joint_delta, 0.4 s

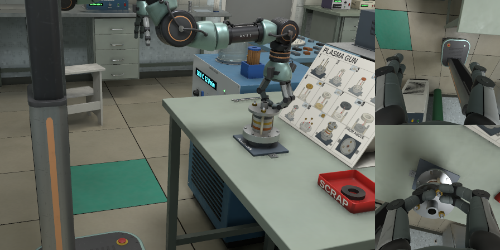R joints 22 9 72 8 -94 62, 536 -303 121, 0 0 -100, 42 -91 0, 5, tips 0 -12 129, 12 10 130, -12 11 130. L joints -23 31 138 30 -110 114, 276 291 225, 0 0 -100, 0 -100 0, 126, tips 0 75 145, 12 -74 147, -12 -74 147. Torso joints 945. Base. Camera -148 -1393 554, 32 87 -37, 94 -33 4

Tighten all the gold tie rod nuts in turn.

R500500497499502500497t500500500i500498499m500497500 L500502500502501501500 B500500500
